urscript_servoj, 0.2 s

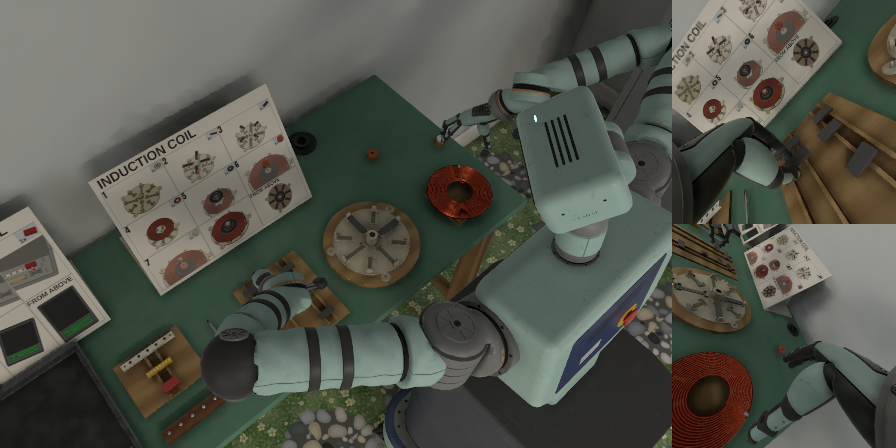R joints 99 95 -102 134 -125 39 -151, 434 -238 911, 0 0 -100, 82 57 0, 81, tips 13 -10 103, 20 89 104, 5 90 105. L joints 97 84 -124 125 34 -47 115, 461 311 806, 0 0 -100, -100 1 0, 4, tips 13 -27 104, 13 -51 105, 6 -37 58. Torso joints 201. Base. Camera -51 561 1960, 41 -35 -84, -65 -76 0
servoj([1.7201, 1.6581, -1.7867, 2.3338, -2.1841, 0.6791, -2.6294]) # right
rq_move(0) # right
set_thumb([0.013, -0.010, 0.103]) # right
set_index([0.020, 0.089, 0.104]) # right
set_middle([0.005, 0.090, 0.105]) # right
servoj([1.7005, 1.4684, -2.1579, 2.1760, 0.5860, -0.8234, 1.9985]) # left
rq_move(241) # left
set_thumb([0.013, -0.027, 0.104]) # left
set_index([0.013, -0.051, 0.105]) # left
set_middle([0.006, -0.037, 0.058]) # left
set_torso([0.201])
set_base([0.000, 0.000, 0.0000])

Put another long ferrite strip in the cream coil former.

servoj([1.7198, 1.6568, -1.7869, 2.3320, -2.1831, 0.6786, -2.6302]) # right
servoj([1.7600, 1.4664, -2.1680, 2.2332, 0.5853, -0.7402, 1.8261]) # left
rq_move(255) # left
set_thumb([0.013, -0.031, 0.103]) # left
set_index([0.014, -0.047, 0.104]) # left
set_base([0.000, 0.000, -0.0002])
